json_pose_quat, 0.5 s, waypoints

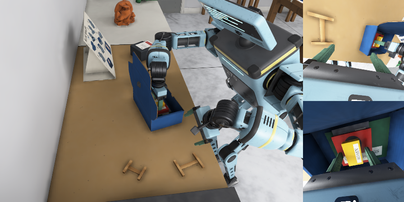R 553 -56 50, -1 -1 -100, 1 -100 1, 67. L 525 233 146, 14 -53 -84, -1 -85 53, 110. Base. Camera 941 747 841, -31 -69 -66, -92 38 3
{"right": {"position": [0.553, -0.056, 0.050], "rotation": [0.004, 1.000, 0.005, -0.004], "gripper": 0.067}, "left": {"position": [0.525, 0.233, 0.146], "rotation": [0.275, 0.959, 0.015, 0.066], "gripper": 0.110}, "base": [0.000, 0.000, 0.000]}

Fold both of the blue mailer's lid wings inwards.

{"right": {"position": [0.555, -0.087, 0.121], "rotation": [-0.034, 0.992, 0.119, 0.036], "gripper": 0.036}, "left": {"position": [0.564, 0.197, 0.147], "rotation": [0.272, 0.928, -0.222, 0.125], "gripper": 0.046}}
